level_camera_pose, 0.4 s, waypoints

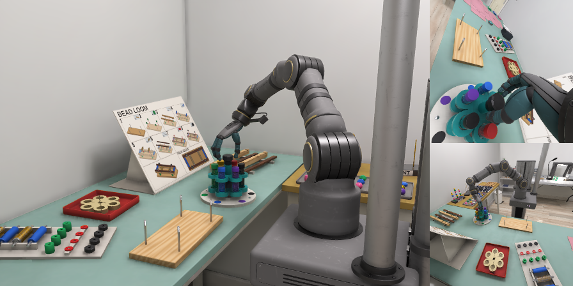R 37 359 1318, 0 100 1, -94 1 -35, 44, tips 12 11 105, 17 68 105, 4 67 105. Base. Camera 501, 0 23 97, 100 1 0
R509590579500600501406501465044t500500500i500500500m500500500 B500500500

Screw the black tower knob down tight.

R510590579500600501432500427044i500501500
